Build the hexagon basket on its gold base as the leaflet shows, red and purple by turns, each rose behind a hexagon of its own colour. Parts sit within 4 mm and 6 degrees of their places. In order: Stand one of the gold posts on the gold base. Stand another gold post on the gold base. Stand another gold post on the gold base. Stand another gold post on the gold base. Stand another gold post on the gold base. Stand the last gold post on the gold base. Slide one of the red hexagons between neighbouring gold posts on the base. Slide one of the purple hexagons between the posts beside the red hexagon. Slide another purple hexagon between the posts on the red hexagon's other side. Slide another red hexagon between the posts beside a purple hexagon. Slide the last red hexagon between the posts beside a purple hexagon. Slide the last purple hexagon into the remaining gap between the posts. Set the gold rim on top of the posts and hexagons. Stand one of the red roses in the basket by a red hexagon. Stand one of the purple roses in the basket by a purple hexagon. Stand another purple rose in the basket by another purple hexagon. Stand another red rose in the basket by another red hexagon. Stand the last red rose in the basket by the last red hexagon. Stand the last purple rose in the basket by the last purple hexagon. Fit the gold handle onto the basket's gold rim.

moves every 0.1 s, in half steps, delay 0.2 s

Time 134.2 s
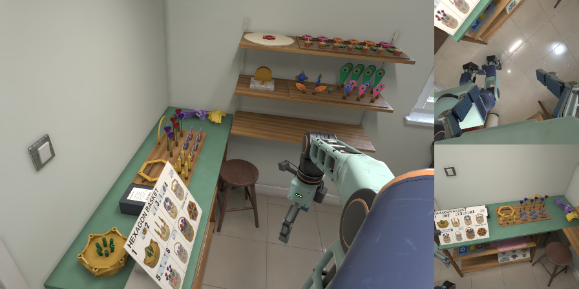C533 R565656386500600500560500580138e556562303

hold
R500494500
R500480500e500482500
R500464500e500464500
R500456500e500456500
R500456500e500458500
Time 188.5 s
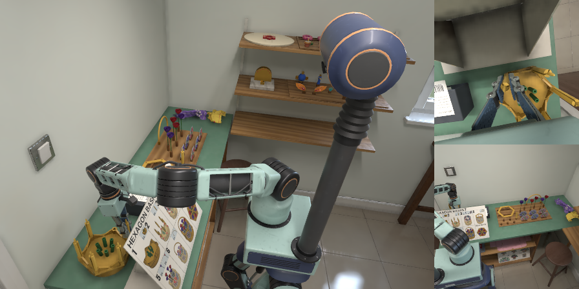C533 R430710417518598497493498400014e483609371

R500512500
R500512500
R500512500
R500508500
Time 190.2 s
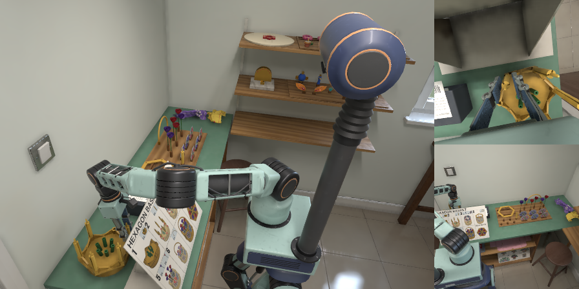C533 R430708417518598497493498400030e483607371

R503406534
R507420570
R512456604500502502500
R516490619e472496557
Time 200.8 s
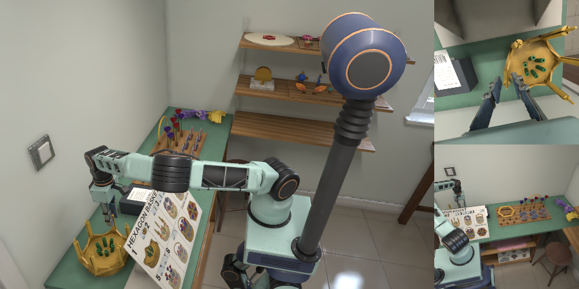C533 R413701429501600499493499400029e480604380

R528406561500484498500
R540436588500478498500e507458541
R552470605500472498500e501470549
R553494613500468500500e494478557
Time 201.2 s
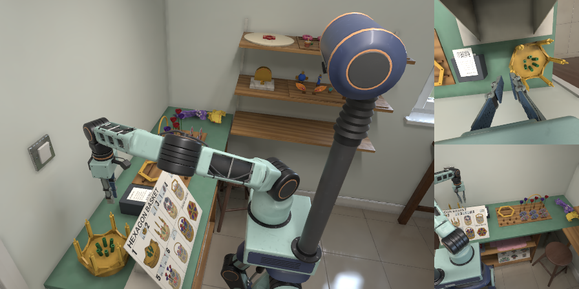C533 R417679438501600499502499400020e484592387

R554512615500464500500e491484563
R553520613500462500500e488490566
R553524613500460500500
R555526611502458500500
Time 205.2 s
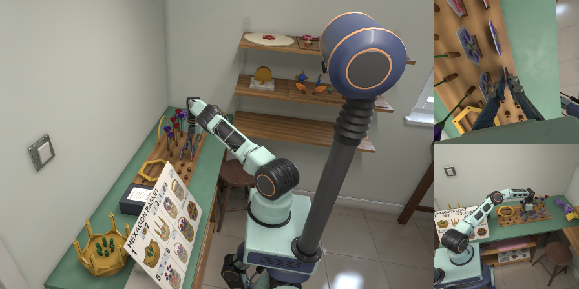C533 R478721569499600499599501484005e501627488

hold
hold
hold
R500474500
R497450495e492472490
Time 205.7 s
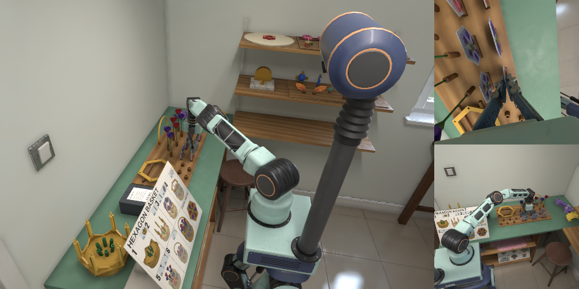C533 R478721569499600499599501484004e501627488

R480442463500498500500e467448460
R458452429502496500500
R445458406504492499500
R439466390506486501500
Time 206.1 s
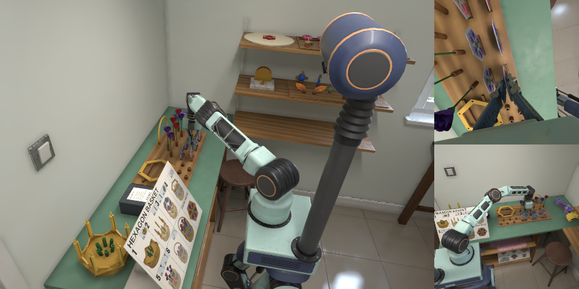C533 R475712564498600500599502485004e495616480

R438472387506482501500
R436472385507480503500e466432393
R439472389507480503500e477440395
R440472386509478504500e488440396
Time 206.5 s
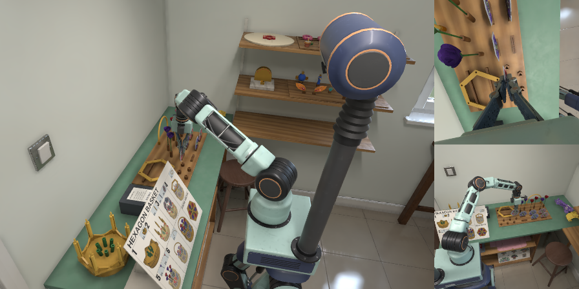C533 R462704540496600505600504496004e485598457

R442472386509476504500
R442472386511476504500
R443474388511474504500
R445472387511472504500
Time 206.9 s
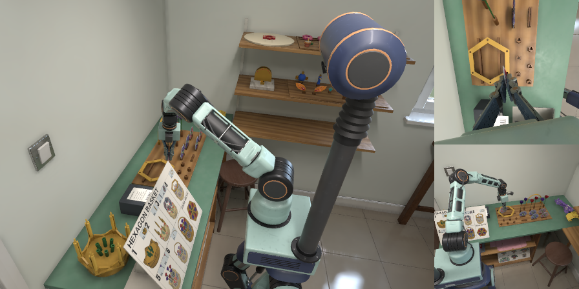C533 R449698515491599512599507514004e484585434

R446472385511472504500
R448472384511472504500e528468412
R448474384511472506500
R448474384511474506500
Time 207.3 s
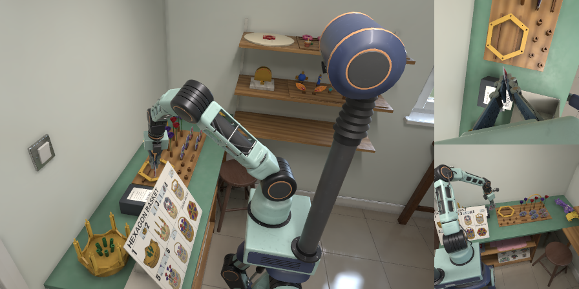C533 R438692490485597519593508535004e490576414

R450472382511474506500
R452472382511472504500
R452472382511472504500
R452472384511474506500e533500425
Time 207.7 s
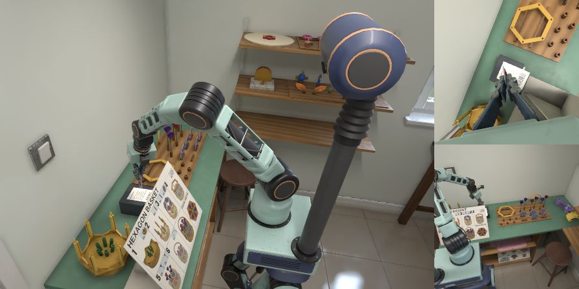C533 R427687464476594523584508554004e498571398

R453474381511476506500e531506426
R453474379511476504500e532508430
R455472379509478504500
R457474380509480504500
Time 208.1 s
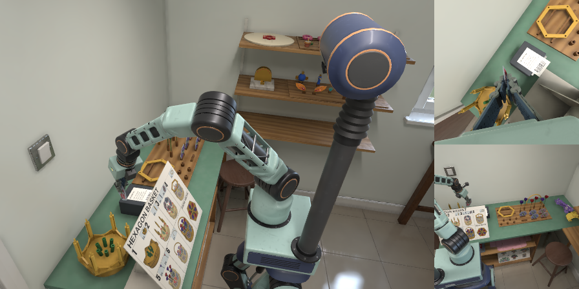C533 R417681439468591526572505570004e505572382

R459474380509482504500
R460476384507484505500
R463484389505486503500
R468496403502490502500
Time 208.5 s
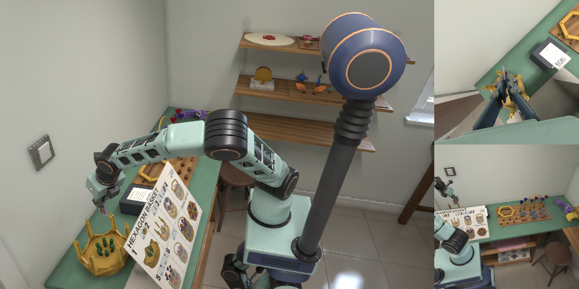C533 R408675413462588528561501580004e511576369

R476518427
R486536454
R493536479e492526481
R499526494e495518487
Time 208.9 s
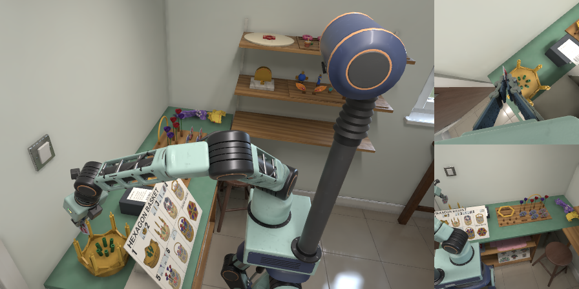C533 R402676394460587528556500583004e510583361

R500516500e497506497
R500506500e498500500
Re500498500
hold
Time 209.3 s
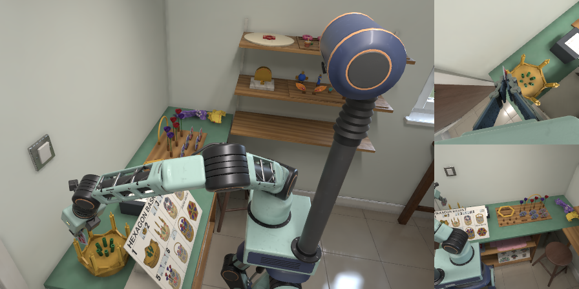C533 R402681392459587527556500583004e509585360

R500504500
R500528500502500500500
R500552500
R500554500
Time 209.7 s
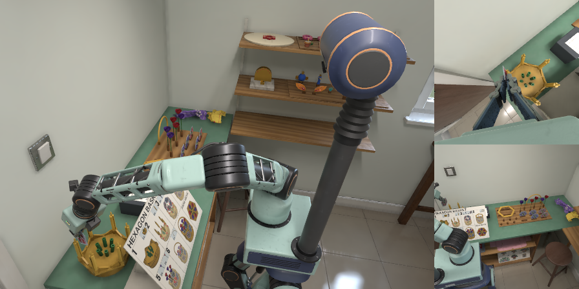C533 R402682392459587527556500583004e509586359

R500540500
R500524500
R500516500
hold
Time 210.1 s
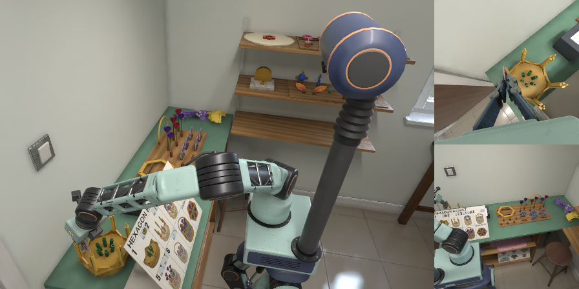C533 R402692392460587528556499583004e506590358

hold
hold
hold
R500530500
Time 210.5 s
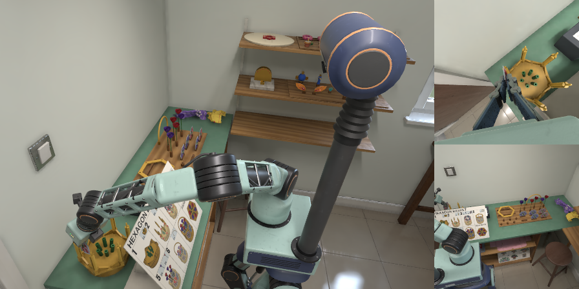C533 R402693392460587528556500583004e506591358

R500560500
R498572500
R500564500
R500544500
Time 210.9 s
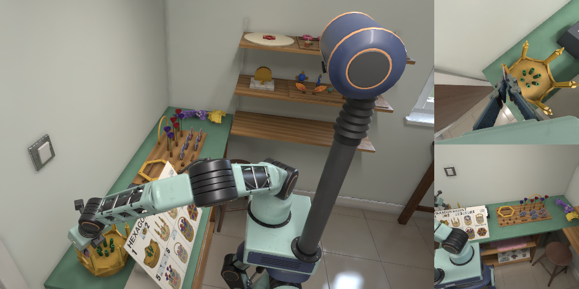C533 R402704392460587528556499583004e502596357

R502524500
R502508500
hold
hold
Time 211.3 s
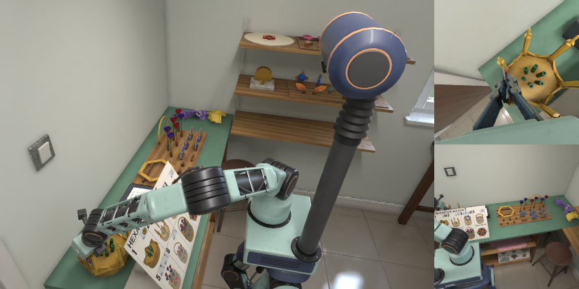C533 R402710392459587528556500583004e500599357

R500500500500500500514
hold
hold
hold
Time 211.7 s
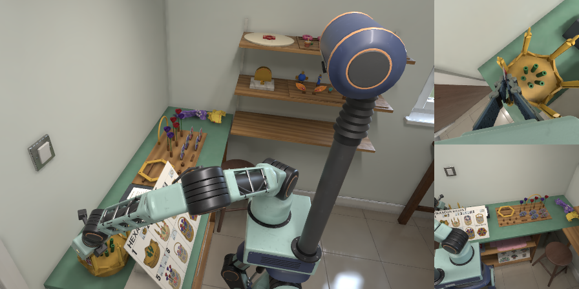C533 R402710392460587528556500583013e500599357

hold
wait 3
R500452498
R499406504
R504396536500502500500
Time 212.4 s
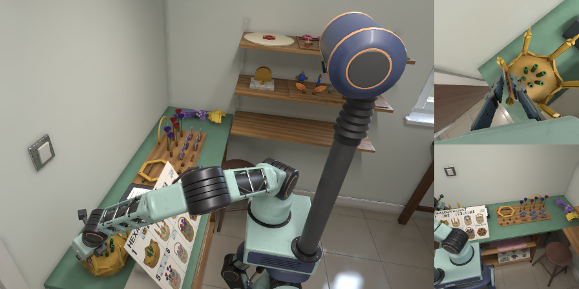C533 R402707392460587528556500583020e501597357

R508420572500506500500
R510460600500512498500
R514492620500516498500e478486538
R518510627500520500500e469496537
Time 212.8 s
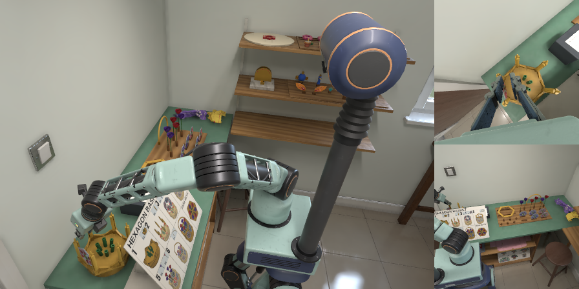C533 R403690405461587529559500580020e504585365

R522512626502524500500
R523512624502526500500
R527514625500526500500
R529512623500526502500
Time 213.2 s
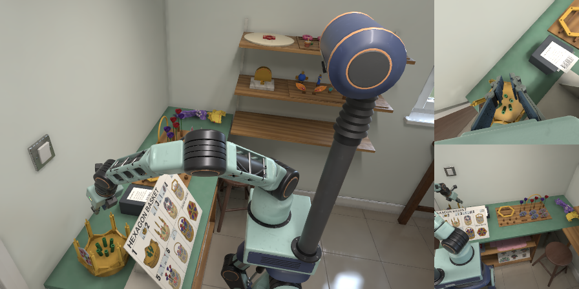C533 R407692433467587536572499569020e496585373

R533512624500528500500
R535514621500530500500
R536512619500530500500
R541512620502530500500
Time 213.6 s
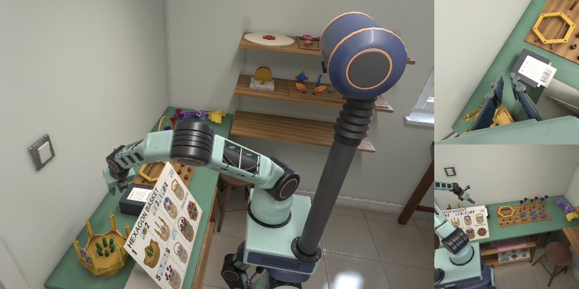C533 R414695460474587541585500553020e489586384

R543512620502530500500e463530545
R545512619500532500500
R548512616500530502500
R552512616502530502500
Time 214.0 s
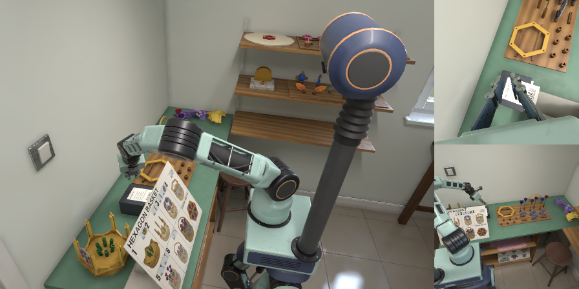C533 R423698486485588546595500531020e481592395

R553514613502530500500
R553514613500528500500
R557512612500526500500
R561510610500524500500e483530573
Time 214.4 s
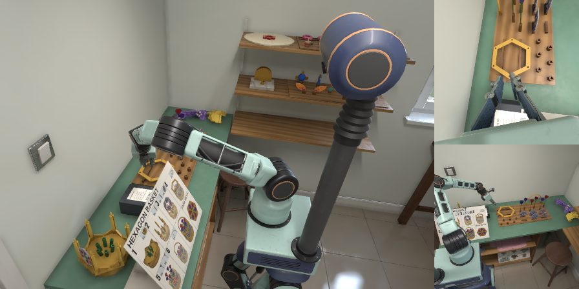C533 R434701511496587548600500509020e475598410

R562512607500522500500e488532574
R564514607502520502500
R566512604502518502500
R561510591500512500500
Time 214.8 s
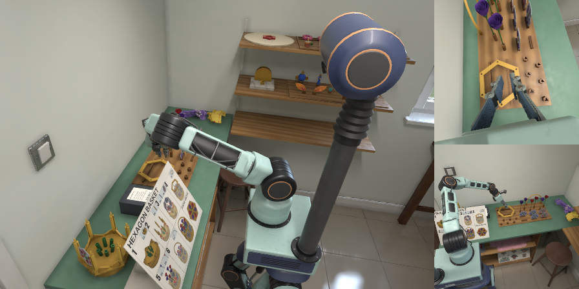C533 R448704535504587548600500492020e472605427

R554510580500508500500
R546512568
R534514554502502502500
R520516535
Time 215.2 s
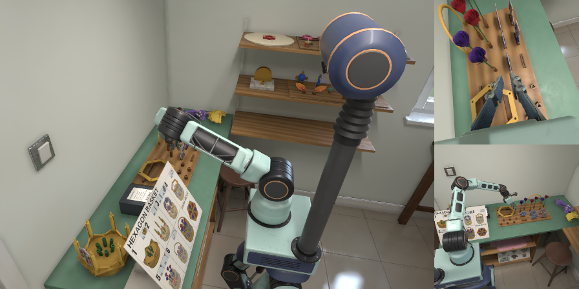C533 R459706553508588548599500485020e474608443

R508518519
hold
R500504502500500500500
hold
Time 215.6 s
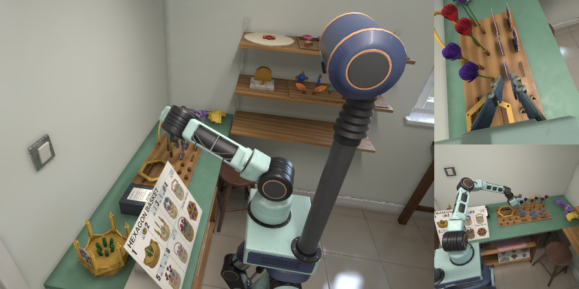C533 R462709559508587548599500484020e475610448

hold
R502534520
R504564538500500500497
R505556534
R503526516
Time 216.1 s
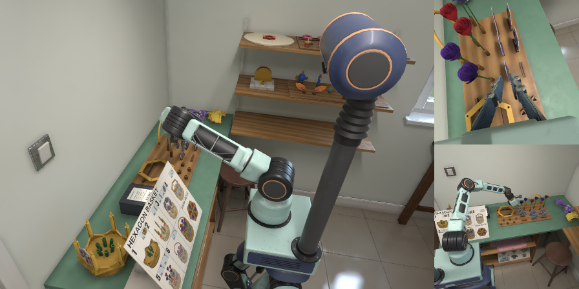C533 R463714561508587548599500484020e475616453

R501506504
hold
hold
R500500498500500500483
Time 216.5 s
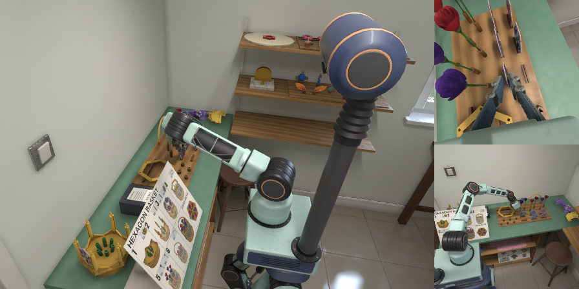C533 R463720565508587548599500484017e476619455

hold
hold
hold
hold
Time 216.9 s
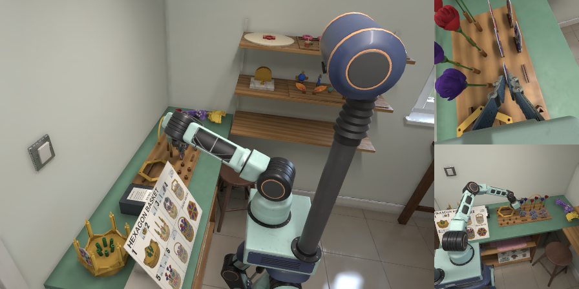C533 R463720565508587548599500484005e476618455

hold
hold
hold
R500474500
R497450495e500472484
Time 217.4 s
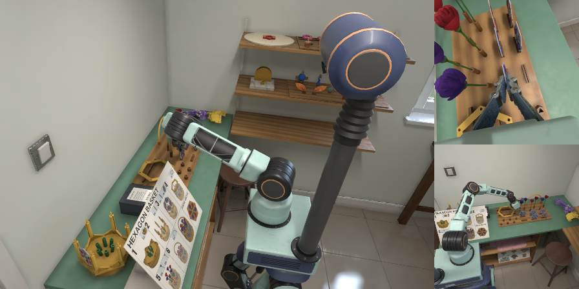C533 R463720565508587548599500484004e476618455

R480442463500496500500e493460460
R462452430497490497500e487458433
R448460401496480493500
R443468390494472491500
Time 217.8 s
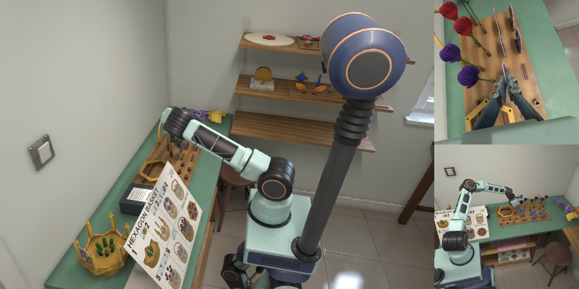C533 R459709557506588548599500488004e475610447

R444472385494466491500
R446474383492460490500
R445474381489454488500
R450474382489452486500
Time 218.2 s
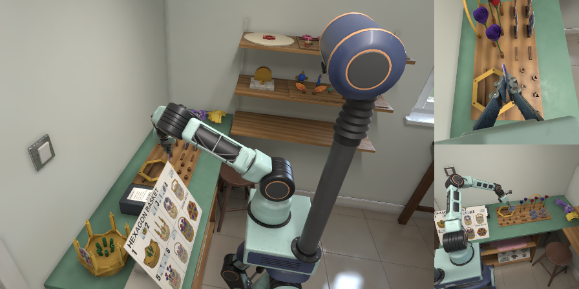C533 R447702532499589545599494514004e476597429

R451474380489450486500
R455472379489448486500e532450450
R458472376489444486500e535452455
R461474378489442486500
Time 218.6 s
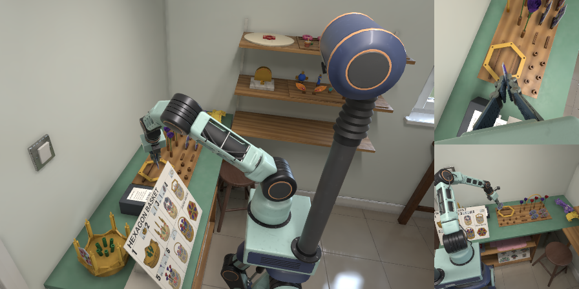C533 R436696506492593537585487550004e482585418

R464474381489444486500
R466474383489444486500
R467472378489444486500
R471474379489444486500
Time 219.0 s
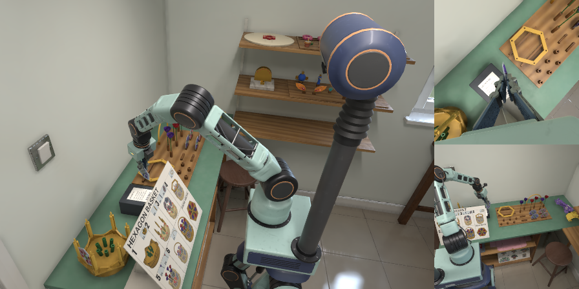C533 R429690479488596526555485582004e491576411

R475474375489444486500
R476472374489444486500e520484479
R478472372489446486500
R480474371489450486500
